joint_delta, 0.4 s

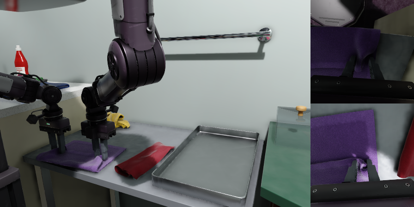R joints 7 -1 -54 68 -18 -73 71, 308 75 743, 0 0 -100, 0 -100 0, 22. L joints -25 9 3 95 -27 -68 26, 287 260 742, 0 0 -100, 1 100 0, 31. Torso joints 871. Base. Camera -257 -432 1104, 86 44 -25, 44 -90 -4

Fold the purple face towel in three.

R491514509518494499497522 L500496522498483501494515 B500500500
